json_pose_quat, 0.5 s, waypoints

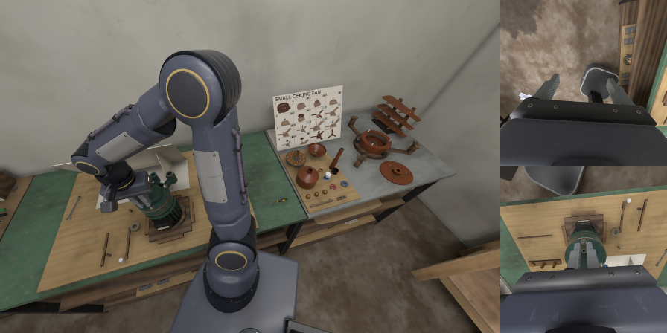R 376 -257 268, -1 0 -100, 87 50 0, 10. L 436 400 324, 0 -1 -100, 26 -96 1, 92. Base. Head -76 52. Camera -10 -73 793, 14 -60 -78, -97 -24 0
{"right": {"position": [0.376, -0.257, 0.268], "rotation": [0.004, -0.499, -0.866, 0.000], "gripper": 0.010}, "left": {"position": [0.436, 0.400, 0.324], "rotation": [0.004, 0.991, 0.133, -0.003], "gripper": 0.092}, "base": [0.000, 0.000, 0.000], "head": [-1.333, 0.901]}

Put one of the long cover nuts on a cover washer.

{"right": {"position": [0.377, -0.263, 0.249], "rotation": [0.004, -0.500, -0.866, 0.000], "gripper": 0.000}}
